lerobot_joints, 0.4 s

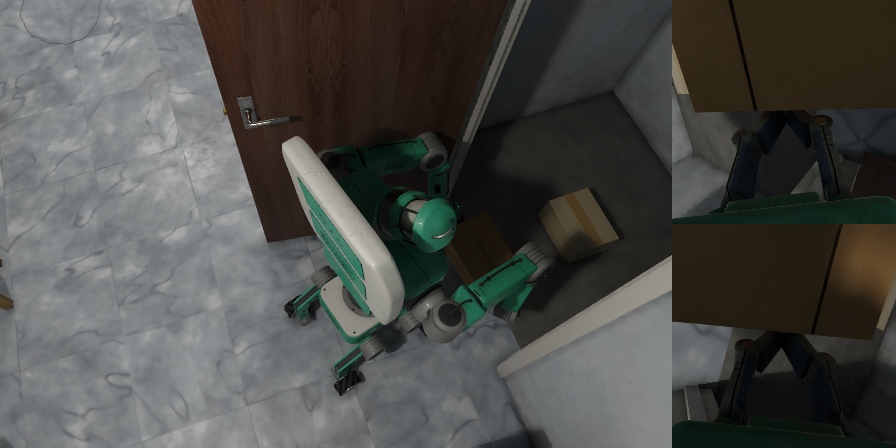R joints 83 -1 -9 92 -29 50 -56, 477 -285 283, 55 27 -79, 83 -12 54, 0. L joints 82 -13 6 74 -25 28 -68, 532 55 283, 46 -41 -79, -83 11 -54, 0. Torso joints 12. Base. Camera -425 -423 2311, 23 34 -91, 83 -56 0
{"right_j1.pos": 83.0, "right_j2.pos": -0.5, "right_j3.pos": -9.1, "right_j4.pos": 92.1, "right_j5.pos": -29.2, "right_j6.pos": 50.3, "right_j7.pos": -56.4, "right_grip.pos": 0, "left_j1.pos": 81.8, "left_j2.pos": -13.3, "left_j3.pos": 5.6, "left_j4.pos": 74.2, "left_j5.pos": -25.2, "left_j6.pos": 27.7, "left_j7.pos": -67.5, "left_grip.pos": 0, "t1.pos": 12.0, "forward.pos": 0.0, "left.pos": 0.0, "turn_left.pos": 0.0}

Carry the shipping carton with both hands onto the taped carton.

{"right_j1.pos": 83.1, "right_j2.pos": -0.5, "right_j3.pos": -8.9, "right_j4.pos": 92.2, "right_j5.pos": -29.4, "right_j6.pos": 50.5, "right_j7.pos": -56.3, "right_grip.pos": 0, "left_j1.pos": 81.9, "left_j2.pos": -13.3, "left_j3.pos": 5.8, "left_j4.pos": 74.3, "left_j5.pos": -25.4, "left_j6.pos": 27.8, "left_j7.pos": -67.5, "left_grip.pos": 0, "t1.pos": 12.1, "forward.pos": 108.4, "left.pos": -30.6, "turn_left.pos": -0.1}
